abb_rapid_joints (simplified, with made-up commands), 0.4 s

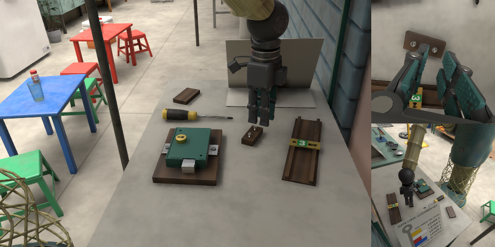R joints 122 -5 17 78 -15 -46 63, 864 -18 864, -1 0 -100, 62 78 0, 24. Torso joints 612. Camera 638 -699 1276, 4 85 -52, 99 -10 -8
MoveAbsJ [122.2,-5.4,16.5,78.1,-15.1,-46.0,62.6], v10, fine, tool0;
g_MoveTo 24.1;
Set_torso [612.3];

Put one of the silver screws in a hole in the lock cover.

MoveAbsJ [121.9,-5.5,16.4,78.3,-15.1,-45.3,62.7], v10, fine, tool0;
